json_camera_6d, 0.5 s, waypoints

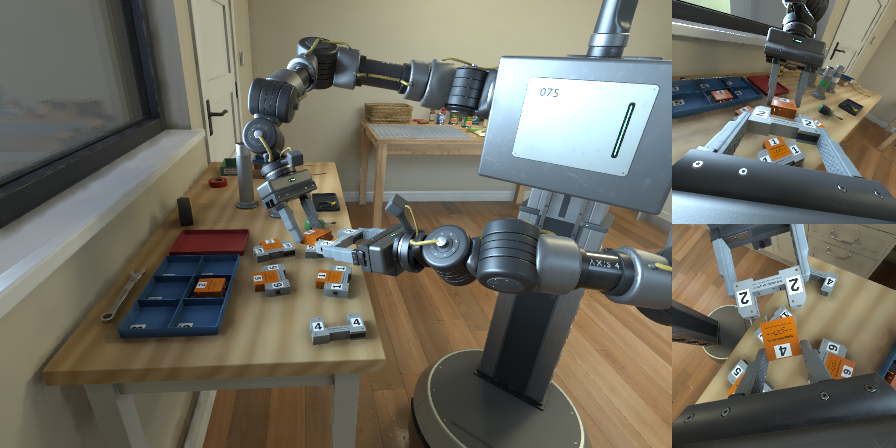R -58 16 757, 42 91 2, -66 32 -69, 45. L 21 34 693, -74 -6 67, 66 -31 69, 89. Camera 445, 3 -90 -43
{"right": {"position": [-0.058, 0.016, 0.757], "rotation": [0.630, -0.273, -0.727, -0.655, 0.316, -0.686], "gripper": 0.045}, "left": {"position": [0.021, 0.034, 0.693], "rotation": [-0.166, -0.949, -0.269, 0.656, -0.310, 0.688], "gripper": 0.089}}

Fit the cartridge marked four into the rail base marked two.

{"right": {"position": [-0.033, 0.020, 0.738], "rotation": [0.627, -0.284, -0.725, -0.655, 0.312, -0.688], "gripper": 0.035}, "left": {"position": [0.022, 0.035, 0.693], "rotation": [-0.165, -0.949, -0.270, 0.656, -0.310, 0.688], "gripper": 0.079}}
